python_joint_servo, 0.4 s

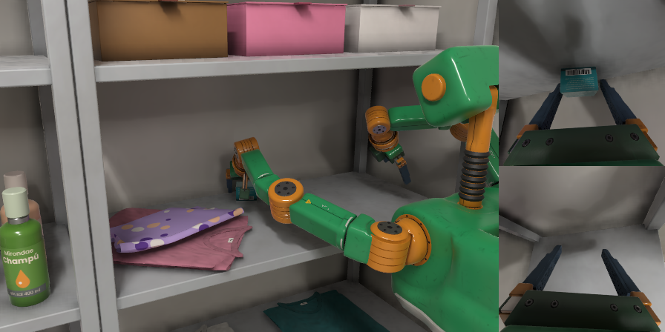R joints 142 4 -118 79 104 -108 -26, 409 -158 89, 33 -64 -69, -90 0 -44, 80. L joints 98 28 -70 38 89 -64 -17, 619 194 25, 67 -31 -67, 41 91 -1, 71. Torso joints 672. Camera -501 742 453, 86 -43 -28, -45 -89 -1
right.servo_j([2.477, 0.077, -2.055, 1.387, 1.816, -1.892, -0.459])
right.gripper.move(0.080)
left.servo_j([1.714, 0.497, -1.223, 0.658, 1.546, -1.119, -0.290])
left.gripper.move(0.071)
torso.move(0.672)

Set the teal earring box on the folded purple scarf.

left.servo_j([1.718, 0.488, -1.223, 0.643, 1.545, -1.120, -0.297])
left.gripper.move(0.065)
